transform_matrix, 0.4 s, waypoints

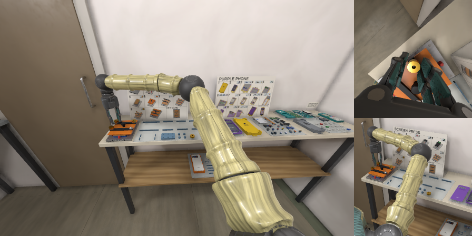R 891 -101 66, -1 -1 -100, 6 -100 1, 32. Base. Head -35 28. Camera 125 -52 433, 72 -50 -48, -57 -82 0
matrix: 0.998 0.060 -0.009 0.891 0.060 -0.998 -0.008 -0.101 -0.010 0.007 -1.000 0.066; gripper: 0.032
base: 0.000 0.000 0.000
head: -0.603 0.497

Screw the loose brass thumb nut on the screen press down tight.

matrix: 0.996 0.094 -0.007 0.892 0.094 -0.996 0.000 -0.102 -0.007 0.000 -1.000 0.066; gripper: 0.017
